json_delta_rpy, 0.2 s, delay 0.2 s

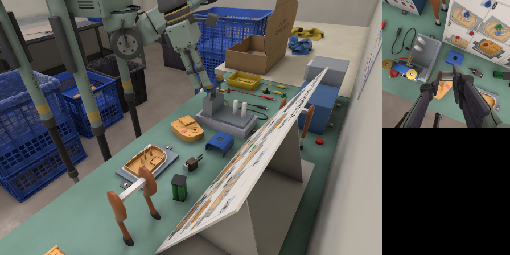R 550 -222 205, 33 1 -94, 2 -100 0, 24. Base. Camera 675 -786 461, -22 78 -58, 97 25 -3

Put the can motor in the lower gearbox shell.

{"arm": {"position": {"x": -27.9, "y": -36.6, "z": -9.0}, "rotation": {"roll": 0.0, "pitch": 0.0, "yaw": -4.3}, "grip": 0.15}}
